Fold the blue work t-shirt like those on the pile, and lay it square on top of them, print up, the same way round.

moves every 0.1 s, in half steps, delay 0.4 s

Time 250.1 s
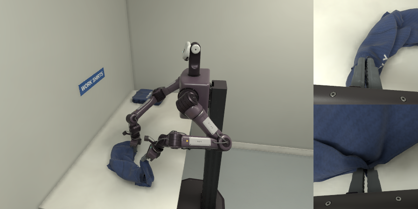C528 R449777578493600502522500598005e498684631 L469730503435574515523500597003e586699499

R512462512502496501500 L479480504500508500500e463490444
R511460514500494500500 L476480505500508500500e464478434
R509458515499494502500 L475476506499508502500e460478438
R507458518501494503500e490472526 L475474506499508502500e459474440
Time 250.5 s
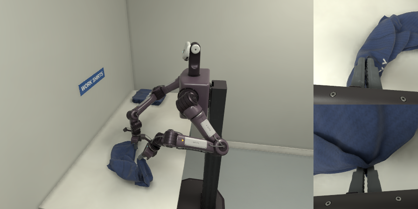C528 R451770580491600502519500598005e497682637 L465726503436575518527500596003e580701491

R508456521499492506500e488460532 L473474507500508500500e455466438
R505456524498488510500e492458542 L471474507500510500500e449472447
R506456527500486511500e497458547 L471470507500510500500e447480457
R505454528499486513500e499454548 L471468507500510500500e448470455
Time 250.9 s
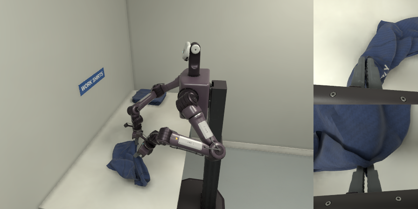C528 R452762583490599501515500599005e497680643 L459722504437574522532500595003e572697479

R503454532496484514500e502452554 L470468509500510500500e449456451
R504454535496484514500e512462558 L470468509499510502500e448460459
R503452537498484514500 L469468510499510502500
R502452540498482514500 L467466510500510500500
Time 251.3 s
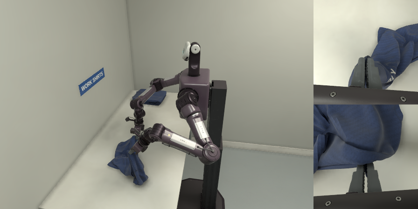C528 R453752588482598499506502600005e495671653 L452716505439575526539500592003e562691467

R503452543498482514500 L467464510500512500500
R502452545497482516500 L466464511499512502500
R502450545497482516500 L466462511501508503500
R503450547497482516500 L466460511504504506500
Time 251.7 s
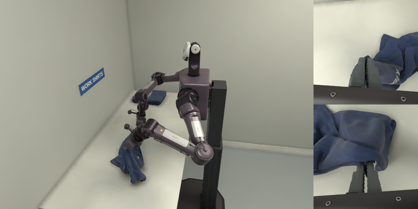C528 R453742595472596494493504600005e497663666 L444710507441574530546500589003e551683459

R502450549495482515500 L468458512504502506500
R502448549495482515500 L468458512504500506500
R502448549496482518500 L467454514504500506500
R500448548496480518500 L468454512504502506500
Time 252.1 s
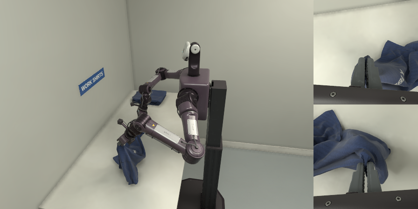C528 R453731605462592488478504598005e506658680 L436702509442574535552500585003e539676454

R501448547497480516500 L468454512503502508500
R501446547497482516500 L467454514503500508500
R500444544497486516500 L469454515504500506500
R500446544495492515500 L469454515504502506500
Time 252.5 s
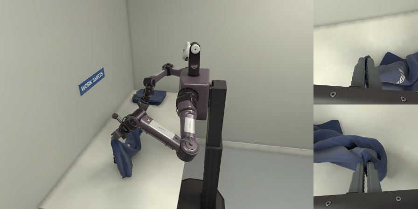C528 R453720616453586479464503593005e520654694 L428693511439570537552500585003e532670452

R498446543494498513500 L469454515504502506500
R498446545495502511500 L469454515505502509500
R498444545495506511500 L469456515505502509500
R497444542495506511500 L469458517504502506500
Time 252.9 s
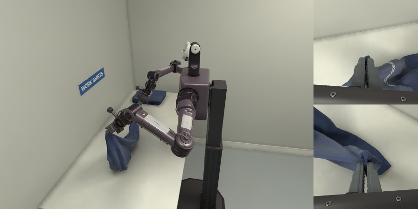C528 R453708626445579471453500588005e536651703 L420683514436566540553500585003e526662451

R497446542496504509500 L469458517504500506500
R497448542496504509500 L469460517504500506500
R494446543495506511500 L469464517504502506500
R495446541495506511500 L467464514503502508500
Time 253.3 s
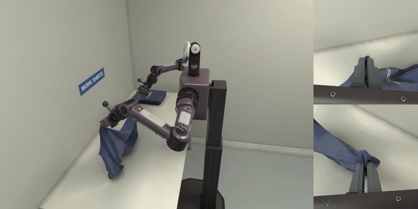C528 R451696635438573470455499589005e548648707 L413674517434561543554500584003e521653450

R494448539496506509500 L467466514504498511500
R494450539496504509500 L465468515508494512500
R492450538495504511500 L465470515507492514500
R492450538496504509500 L466470513507492514500
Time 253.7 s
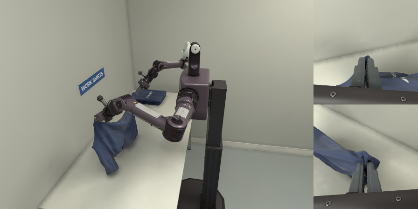C528 R450685645432567470459499591005e557647708 L405666521431557545555500584003e517641451

R494450537496504509500 L467472514507492514500
R493454534498506510500 L467472514507492514500
R492456532498504510500 L467474514505494513500
R492456532497504507500 L467476514506494511500
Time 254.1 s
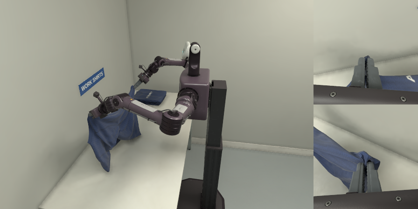C528 R448674653426561470462499592005e564645708 L396660524425549544551501586003e513634453

R492456532497504507500 L469478515506494511500
R493458530496504509500 L471478511506492511500
R494462528497504507500 L474480510506494511500
R495464526497504507500 L475480511504494511500
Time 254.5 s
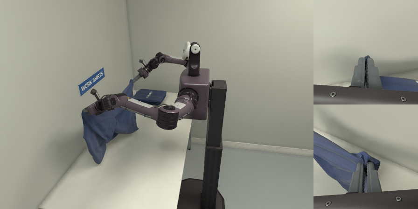C528 R446664660422555471465499594005e567645708 L388654527418540542546501589003e510628456

R494466524497504507500 L475482511504494511500
R497468523498502505500 L475484511505496509500
R497468521499502506500 L479486508503496508500
R496470518499502506500 L482486507503496508500
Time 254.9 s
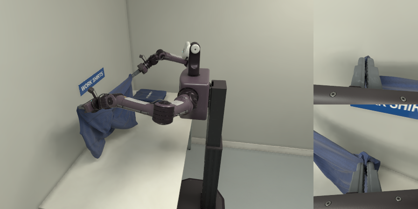C528 R443655667418550472468499595005e568644708 L381650530413531539541501591003e505624460

R497474516498504505500 L484488506504496506500
R498478514 L487490505504496506500
R500486509 L493494501
hold
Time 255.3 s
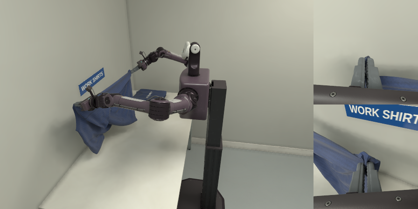C528 R442649672415546473469499595005e569644708 L375647533410525537538501592003e501621463

hold
hold
hold
L503498499
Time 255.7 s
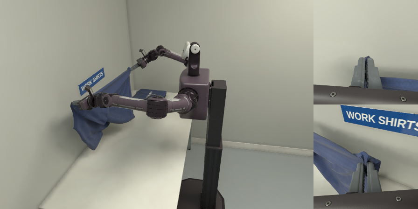C528 R441645674414544474471500596005e568644708 L372646534409521536536499593003e498620465

hold
hold
hold
hold
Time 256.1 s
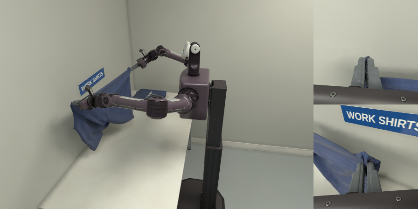C528 R441645674414544474471500596005e568644708 L373646534409521536536499593003e498620465

hold
hold
hold
hold
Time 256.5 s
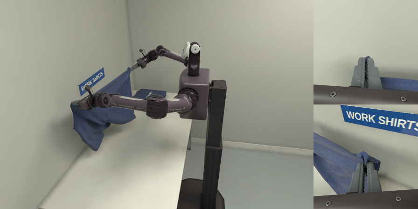C528 R441645674414544474471500596005e568644708 L372646534409521536536500593003e498620465

hold
hold
hold
R491502505 L489502500
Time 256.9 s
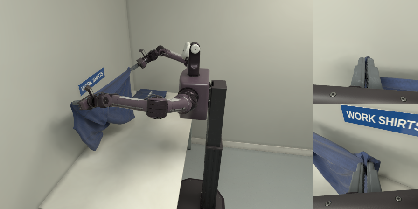C528 R441645674414544474471500596005e568644708 L372646534409521536536500593003e498620465

R480508511 L476508505
R472512514 L470512509
R472514514 L471514507
R479514513e483498499 L474514504
R485516513e489496500 L482516501
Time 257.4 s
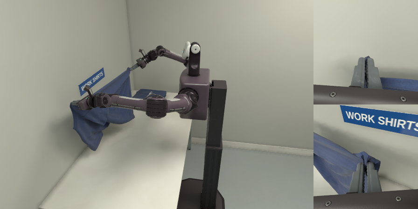C528 R439646675414544474470500596005e567644708 L371646534409521536536500593003e497620466

R490514509 L489518500
R495518506 L496522498498500499500
R505526504501500498500 L504528495497502497500
R514530502502498496500 L516532494496504494500
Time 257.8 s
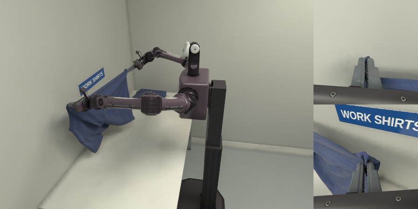C528 R433650678414544473470500596005e563644708 L364650536409521536536500593003e492619471

R527532499502498496500 L527536488495506491500
R537534497502498495500 L535536485495506491500
R542534495502496495500 L541534486495506491500
R542532495503496493500 L541532486494506489500
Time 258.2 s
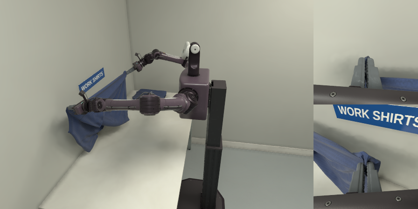C528 R432655679415545473470500595005e563644708 L363656536410523537538500593003e490620472

R544530494503496493500 L543528486494506489500
R547526493504496491500 L546526485494506489500
R552524492502496490500 L551524483494504489500
R554520491502496490500 L556522483494504489500
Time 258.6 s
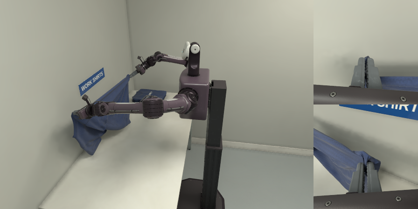C528 R439663678418549472467500594005e569645708 L371664534414531540542500591003e493622468

R557522490504496491500 L558524482492506488500
R558522488504494491500 L556524483492506488500
R555526489504494491500 L553528484492502488500
R552528491503492493500 L552532486492500488500
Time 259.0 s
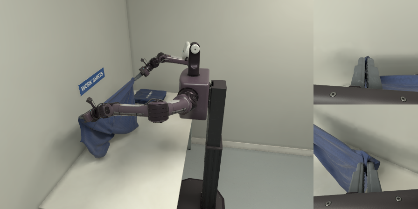C528 R448669676422555470464500593005e575645707 L380669532418540542546500589003e499624463

R552532492502490495500 L550536485492498488500
R552534492504488495500 L550536485493498486500
R552536491504488495500 L552540486491498485500
R553538489503488497500e535502485 L553542484490498487500
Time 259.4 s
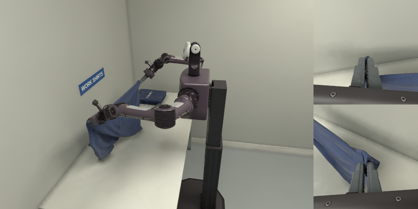C528 R460674673427561468460500592005e583645705 L392675529424549542548500588003e506628458

R552538491503486497500 L552542486492498488500e516532489
R551540490502486496500e529498484 L552544486493498486500e515536491
R552544491502488495500 L552548486491500485500e514532493
R550542492504488495500 L550546485491500485500
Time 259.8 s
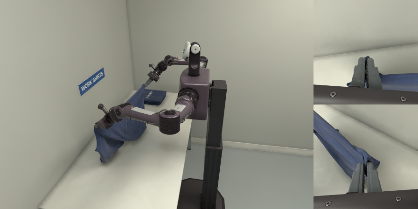C528 R470682671432564464452499588005e592644702 L403684526429559538547499588003e511634454

R551546490503486497500 L552548486491498485500
R548544491503486497500 L550544487492498488500
R532528497 L533528490494498493500
R513508499 L512510497497500497500
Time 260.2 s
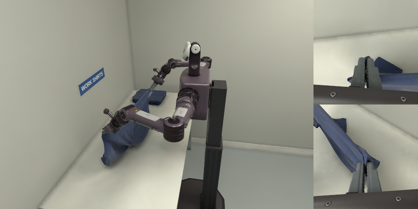C528 R481691669438566459443499582005e599644699 L414694524435568534546499589003e516642452

hold
L501498498
hold
hold
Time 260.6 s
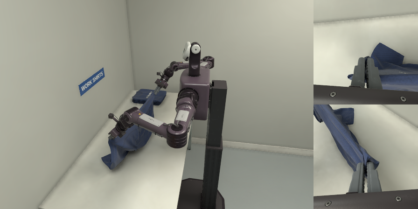C528 R488698667442568455438498578005e604643696 L422702522440574531545499589003e519649451

hold
hold
hold
hold
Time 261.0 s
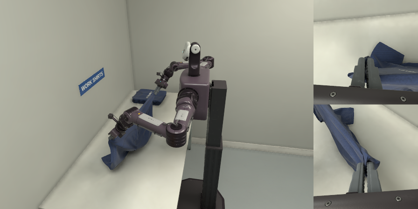C528 R488699667442568455437498578005e604643696 L421702522441574531545499589003e519648451

hold
hold
hold
hold
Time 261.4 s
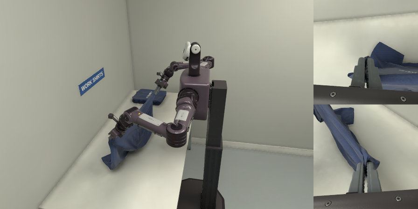C528 R488699667442568455437498578005e604643696 L421702522441574531545499589003e519648451

hold
hold
hold
hold
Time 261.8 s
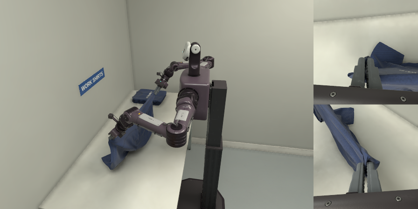C528 R488699667442568455437498578005e604643696 L421702522441574531545499589003e519648451

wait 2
R524520495501494498500 L523518493496500494500
R543540491502488496500 L542540488494498489500
R551546490503486497500 L552550486492498488500e514522498
R551548490503486497500 L552550486490498487500e509512500
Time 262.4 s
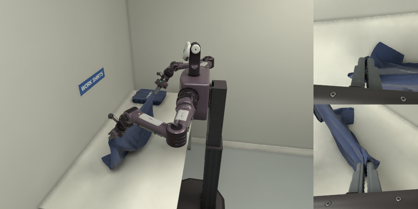C528 R488699667442568455437498578005e604643696 L421702522441574531545499589003e519648451

R550550492504486495500 L552550486491498485500e510512498
R547548493504488495500 L550548487493498486500
R548548491502488496500 L550548485491498485500
R549548489502486496500 L552548486491500485500
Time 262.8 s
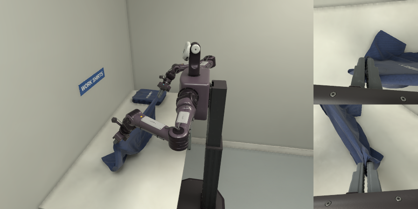C528 R496707665448570452431498572005e607641694 L430711520446580527544499590003e521653450

R550546492504486495500 L552546486492502488500
R550544492506488496500e502498496 L551544488493504490500
R550544492507492494500 L550546487495504491500
R548544491509494495500 L548546486494504493500
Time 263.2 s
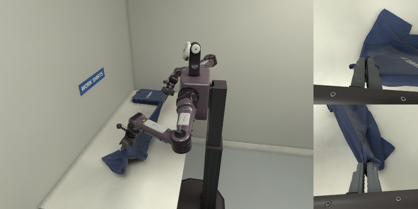C528 R506718663455572448424499565005e608638693 L440722517455587521542500591003e524657450

R548544491510494493500 L547544488494506493500
R548544491510494493500 L547544488495506491500
R547542493510494493500 L545544487495504491500
R546542494509494495500 L542544488494504493500e523508502
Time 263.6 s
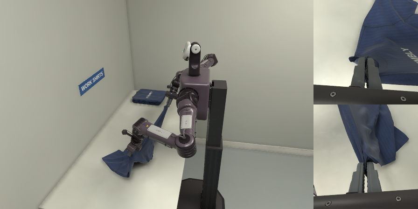C528 R516728661461576448419500559005e608637692 L451732515462591519544500590003e529663450

R545542492509494495500 L544542489494506493500e524504500
R545540492510494493500 L542540488496506494500e523504503
R543538493510494493500 L542540488496504494500e523504503
R541538492509496495500 L542540488494504493500e521506503
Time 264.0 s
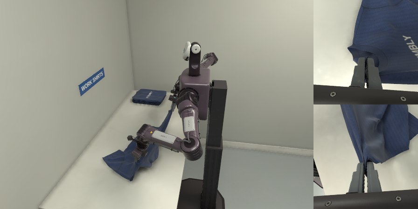C528 R525737659467581451417499555005e608634692 L460742512468593517547500588003e536668451

R541538492509496495500 L540538489494504493500
R540538494509496495500 L539534491496504494500
R537536495509494495500 L540534489496504494500
R536536494509494495500 L538532488495504496500
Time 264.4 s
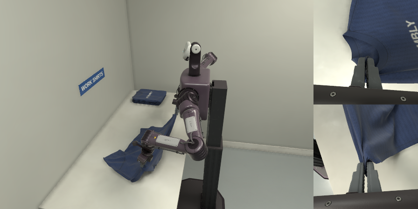C528 R534746657472585455414499552005e606634693 L469751510474595515550500587003e542669451

R533534495509496495500 L535530489495504496500
R533532495509496495500e492510508 L537528490496504494500
R530532496508496497500 L535526491496502494500
R528530497508498497500e479508513 L535526491496498494500
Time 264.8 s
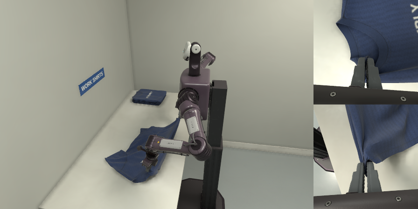C528 R542755655477588459412499548005e604634695 L478759508479597513552500585003e546671452

R528528497509502495500e466504518 L533524490496496494500
R525528498510506493500e465504519 L531522490495496496500
R522528499511508494500e466510518 L530520491495496496500
R521526498511508494500e467514516 L530518491497496497500
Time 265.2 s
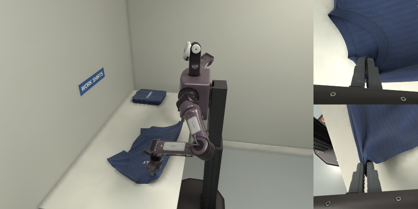C528 R548762654480591463411499546005e601636697 L485765507484598510553500585003e550671453

R519524497510508493500e472516514 L529518493497496497500
R519522497509506495500e473516512 L525516494497496497500
R516518498509506495500 L523512493497496497500
R514516498509506495500 L520512494497498497500
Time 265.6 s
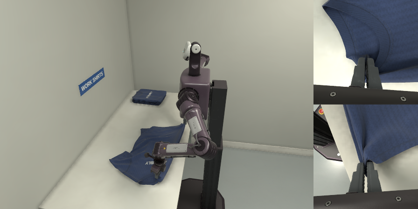C528 R552768653483594470413500550005e594638701 L492770505487599507550500587003e553671453

R509508500 L512506497
R506502501
L501500498500500500500
L500500500
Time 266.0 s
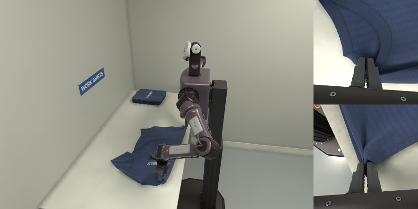C528 R555773653485596477416500554005e588642704 L497774504490599505547500588003e555671454

hold
hold
hold
R502500501500500500531
hold
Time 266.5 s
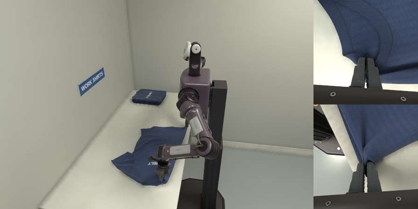C528 R556774652485597478416500555005e586643704 L498775504491599505547500588003e556672454

hold
hold
hold
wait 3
R502494501
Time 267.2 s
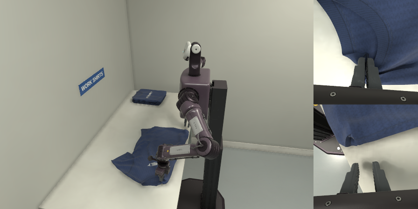C528 R556774653486597478416500555030e586643704 L498775503491599505547500588003e556672454

R501484507500498500500
R500472511497496501500
R498466514497494503500
R496464518497494503500
R495462517497494503500
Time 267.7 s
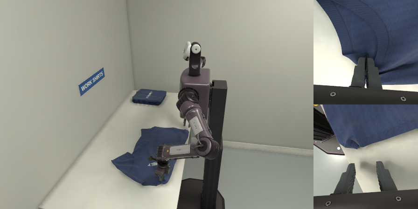C528 R556773653486597478416500554036e587642704 L498774503491599505547500588003e556672454

R490468517495494502500
R484476517495494502500
R475482517495494502500
R468486518495494502500
